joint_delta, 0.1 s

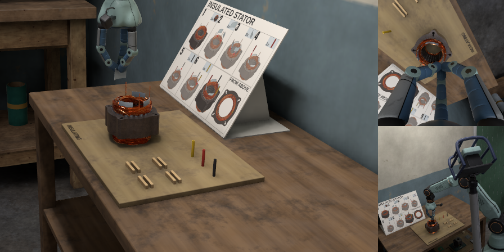R joints -39 28 85 -7 60 -83, 417 342 988, 0 0 -100, -58 82 0, 0, tips 0 -8 146, 7 5 145, -6 4 147. Torso joints 252. Base. Camera 269 -906 1349, 23 90 -37, 97 -22 5

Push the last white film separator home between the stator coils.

R488522487497492419501t500507496i494496496m507494496
